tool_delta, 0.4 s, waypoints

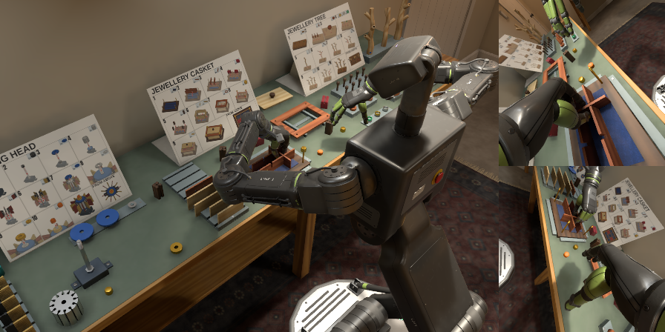R 355 997 1352, -1 100 1, -100 -1 -3, 96, tips 15 -12 123, 21 106 124, 4 106 125, -13 107 122, -28 104 102. L 99 1071 1261, 4 100 1, -73 4 -68, 5, tips 15 -33 124, 15 -61 126, 6 -44 73, -10 -40 66, -21 -39 59. Base. Camera 1125, -1 67 75, 100 1 0

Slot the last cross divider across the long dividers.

R500500500500500500500t500500500i500500500m500500500r500500500l500500500 L499502436500500479510t500507500i500493500m500501502r500500500l500500500 B500500500
